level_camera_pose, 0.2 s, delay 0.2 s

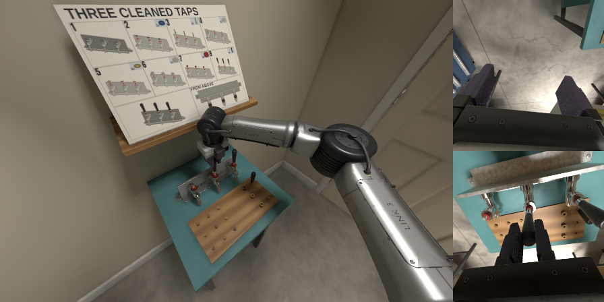R -49 419 385, -4 100 6, 80 0 60, 21. L -398 249 -10, 0 100 0, 95 0 32, 94. Base. Head -19 44. Camera 1424, 0 69 72, 100 0 0
R488605346496600506580500560021 L401562247500600500595500532094 B500500500 E500500

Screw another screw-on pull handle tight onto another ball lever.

R488607346496600506580500560000
